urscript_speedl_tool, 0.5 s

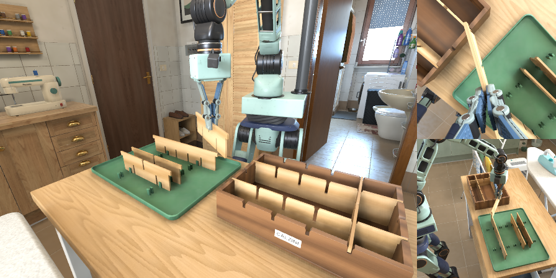R 3 168 572, 0 100 0, -94 0 -35, 4. Base. Camera 364, -1 36 93, 100 4 0

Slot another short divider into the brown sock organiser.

speedl(in_tool([0.184, -0.107, 0.002, 0.00, 0.00, 0.71]), a=5)
rq_move(255)
set_base([0.000, 0.000, 0.000])
